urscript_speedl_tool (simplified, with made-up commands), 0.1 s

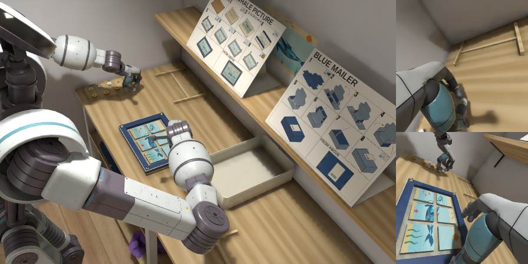R -35 1249 1260, -1 99 16, 0 -16 99, 110, tips 22 -7 153, 34 123 155, 9 123 155. L -262 1297 1690, 0 100 1, -49 0 -87, 5, tips 24 -39 134, 27 -73 136, 9 -55 81. Base. Camera 1342, 4 68 73, 100 -5 0

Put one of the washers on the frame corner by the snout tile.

right: speedl(in_tool([0.000, 0.000, 0.000, 0.00, 0.00, 0.00]), a=5)
right: rq_move(20)
right: set_thumb([0.000, 0.000, 0.000])
right: set_index([0.000, 0.000, 0.000])
right: set_middle([0.000, 0.000, 0.000])
left: speedl(in_tool([0.251, 0.083, -0.011, 0.00, 0.00, 0.00]), a=5)
left: rq_move(255)
left: set_thumb([0.000, 0.000, 0.000])
left: set_index([0.000, 0.000, 0.000])
left: set_middle([0.000, 0.000, 0.000])
set_base([0.000, 0.000, 0.00])
